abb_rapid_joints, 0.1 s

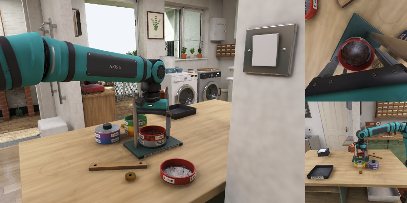R joints 1 22 76 0 82 -25, 882 -17 60, 0 0 -100, -40 92 0, 110. Base. Camera 324 -435 342, 78 58 -23, 59 -81 -2
MoveAbsJ [1.2,22.5,75.8,0.1,81.7,-24.7], vmax, fine, tool0;
g_MoveTo 109.7;
Set_base [0.0,0.0,0.0];

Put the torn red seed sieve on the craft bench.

MoveAbsJ [1.2,22.6,75.6,0.1,81.8,-24.7], vmax, fine, tool0;
g_MoveTo 69.7;
